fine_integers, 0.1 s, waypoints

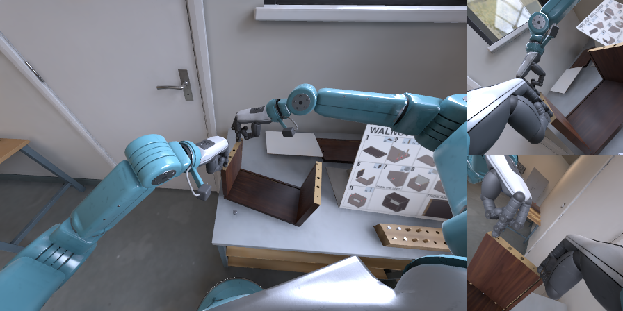R 530 -149 979, 11 26 -96, 57 77 28, 0, tips 21 44 80, 18 47 124, 6 43 74. L 436 -74 979, 14 -26 -96, -66 70 -29, 0, tips 21 -44 80, 17 -48 125, 6 -44 74. Base. Head -16 48. Camera 154 -21 1332, 65 -18 -74, -27 -96 0
52995,-14885,97917,9511,29396,4490,0,2103,4438,8006,1764,4731,12441,613,4340,7433,43613,-7369,97904,-11204,28571,-4568,0,2085,-4434,8040,1717,-4788,12456,635,-4391,7444,0,0,0,-2785,8357

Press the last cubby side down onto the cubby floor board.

53024,-15028,96275,9495,29430,4240,0,2064,4410,8037,1753,4786,12480,612,4338,7421,43590,-7332,96253,-11178,28695,-4240,0,2077,-4429,8048,1692,-4823,12488,665,-4308,7520,35,26,-2,-2811,8351
